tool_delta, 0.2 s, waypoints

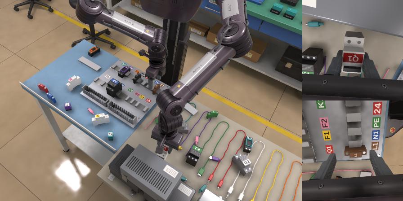R 57 923 818, 0 100 0, 55 0 83, 67. L 94 904 445, 0 100 0, -88 0 47, 36. Base. Camera 1813, 3 80 60, 100 -4 0

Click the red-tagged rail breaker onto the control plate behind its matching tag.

R530475474500500487500 L483520467500500470464 B500500500
